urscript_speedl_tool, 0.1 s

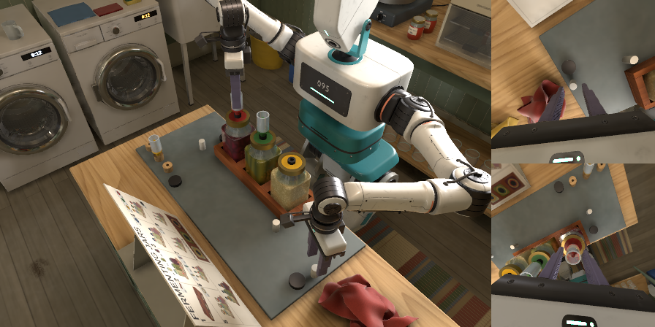R -50 682 922, 0 100 0, -4 0 100, 48. L 148 862 486, 0 100 0, -29 0 96, 45. Base. Camera 1824, -2 72 69, 100 3 0

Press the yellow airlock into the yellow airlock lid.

speedl(in_tool([0.057, 0.003, -0.131, 0.02, 0.04, -0.13]), a=5) # right
rq_move(137) # right
speedl(in_tool([0.000, 0.000, 0.000, 0.00, 0.00, 0.00]), a=5) # left
rq_move(165) # left
set_base([0.000, 0.000, 0.00])
